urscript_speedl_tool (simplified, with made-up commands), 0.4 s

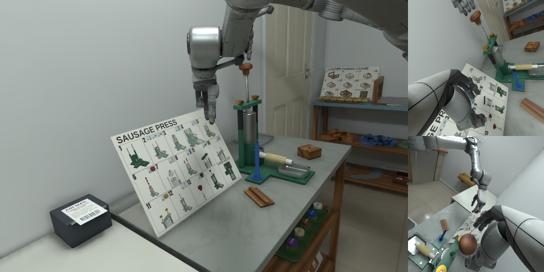R 155 18 1042, 4 100 -5, -55 -2 -84, 70, tips 12 8 134, 26 95 136, 7 94 135, -11 44 72. L 10 180 769, 1 100 0, 8 -1 -100, 45, tips 14 -20 134, 26 -82 136, 6 -81 135, -10 -43 71. Base. Camera 1202, -2 30 96, 100 7 0

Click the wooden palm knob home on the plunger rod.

right: speedl(in_tool([0.001, -0.002, 0.059, 0.00, 0.00, 0.02]), a=5)
right: rq_move(82)
right: set_thumb([0.000, 0.000, 0.000])
right: set_index([0.000, 0.000, 0.000])
right: set_middle([0.000, 0.000, 0.000])
right: set_ring([0.000, 0.000, 0.000])
left: speedl(in_tool([0.000, 0.000, 0.000, 0.00, 0.00, 0.00]), a=5)
left: rq_move(144)
left: set_thumb([0.000, 0.000, 0.000])
left: set_index([0.000, 0.000, 0.000])
left: set_middle([0.000, 0.000, 0.000])
left: set_ring([0.000, 0.000, 0.000])
set_base([0.000, 0.000, 0.000])
